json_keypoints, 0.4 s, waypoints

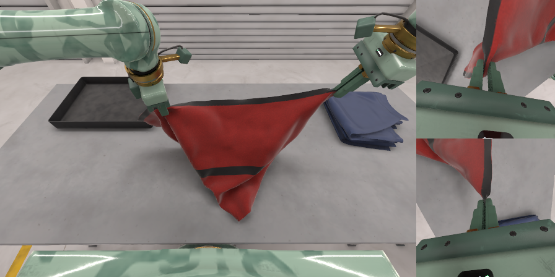R 475 -332 1099, 19 17 -97, 98 1 20, 3. L 466 122 1048, 20 0 -98, -93 -32 -19, 11. Base. Head 0 54. Camera 140 0 1362, 58 0 -81, 0 -100 0
{"right": {"points": [452.0, -352.5, 1215.4, 464.0, -332.0, 1097.2, 486.2, -331.7, 1101.7]}, "left": {"points": [442.0, 122.6, 1165.1, 452.0, 117.6, 1044.7, 480.5, 127.3, 1050.5]}, "base": [0.0, 0.0, 0.000], "head": [-0.001, 0.948]}

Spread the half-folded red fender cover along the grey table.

{"right": {"points": [449.6, -332.5, 1238.7, 470.4, -312.0, 1121.9, 489.7, -311.7, 1127.1]}, "left": {"points": [452.0, 152.1, 1215.1, 464.6, 148.5, 1095.2, 487.9, 156.4, 1100.0]}, "base": [0.1, -0.2, 0.001], "head": [0.001, 0.948]}
